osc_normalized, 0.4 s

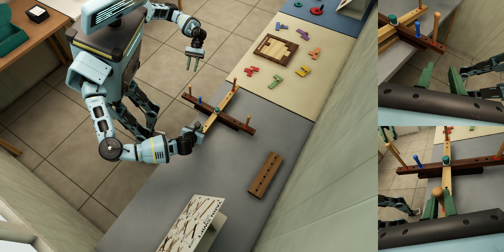R 531 -220 142, 12 81 -57, 99 -15 0, 14. L 380 162 143, 0 -83 -55, -100 0 0, 34. Base. Camera 693 -830 1240, -17 48 -86, 96 28 -4

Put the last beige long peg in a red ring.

[0.000, 0.002, -0.006, -0.014, -0.003, 0.000, 0.48, 0.000, 0.000, 0.000, 0.000, 0.000, 0.000, 0.39, 0.000, 0.000, 0.000]
